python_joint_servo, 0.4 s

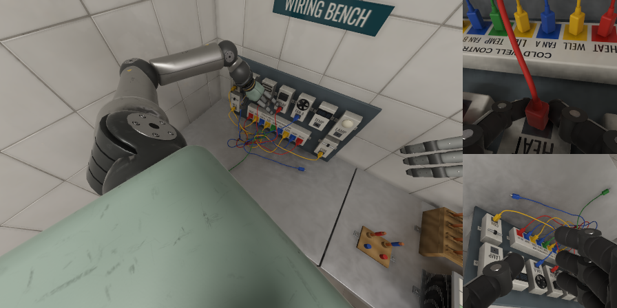R joints 130 41 -108 109 -58 36 22, 501 -73 1299, 5 44 -89, -87 46 18, 27, tips 0 -23 145, 23 21 146, 0 21 146, -23 21 146. L joints 46 74 -46 100 -58 -14 19, 612 441 1069, 56 -11 -82, -4 99 -17, 9, tips 0 14 143, 23 -78 145, 0 -12 145, -23 -78 145. Torso joints 860. Base. Camera 95 55 1574, 35 42 -84, 77 -64 0
right.servo_j([2.274, 0.708, -1.886, 1.910, -1.010, 0.631, 0.388])
right.gripper.move(0.027)
right.move_thumb(0.000, -0.023, 0.145)
right.move_index(0.023, 0.021, 0.146)
right.move_middle(0.000, 0.021, 0.146)
right.move_ring(-0.023, 0.021, 0.146)
left.servo_j([0.808, 1.297, -0.798, 1.742, -1.007, -0.251, 0.332])
left.gripper.move(0.009)
left.move_thumb(0.000, 0.014, 0.143)
left.move_index(0.023, -0.078, 0.145)
left.move_middle(0.000, -0.012, 0.145)
left.move_ring(-0.023, -0.078, 0.145)
torso.move(0.860)
base.move(0.000, 0.000, 0.000)

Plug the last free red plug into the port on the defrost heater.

right.servo_j([2.272, 0.708, -1.888, 1.908, -1.009, 0.631, 0.385])
right.move_thumb(0.000, -0.023, 0.144)
right.move_index(0.023, 0.022, 0.146)
right.move_middle(0.000, 0.022, 0.146)
right.move_ring(-0.023, 0.022, 0.146)
left.servo_j([0.838, 1.256, -0.795, 1.686, -1.020, -0.259, 0.304])
left.gripper.move(0.000)
left.move_thumb(0.000, -0.017, 0.125)
left.move_middle(0.000, 0.035, 0.111)
base.move(0.000, 0.000, -0.001)
